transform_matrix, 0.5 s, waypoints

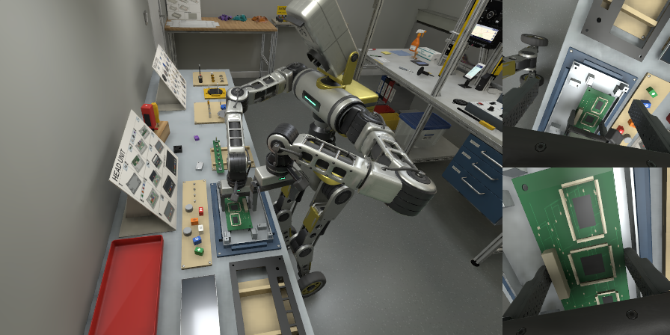R 425 111 896, 0 0 -100, 98 -19 0, 87. L 380 290 1093, 0 0 -100, 100 0 0, 110. Base. Camera 653 736 1645, -31 -70 -64, -93 37 5
right matrix: 0.193 0.981 -0.001 0.425 0.981 -0.193 0.003 0.111 0.003 -0.002 -1.000 0.896; gripper: 0.087
left matrix: 0.001 1.000 0.003 0.380 1.000 -0.001 0.002 0.290 0.002 0.002 -1.000 1.093; gripper: 0.110
base: 0.000 0.000 0.000

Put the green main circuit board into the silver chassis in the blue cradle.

right matrix: 0.193 0.981 -0.001 0.427 0.981 -0.193 0.002 0.110 0.002 -0.002 -1.000 0.879; gripper: 0.077
left matrix: 0.001 1.000 0.003 0.380 1.000 -0.001 0.002 0.290 0.002 0.003 -1.000 1.093
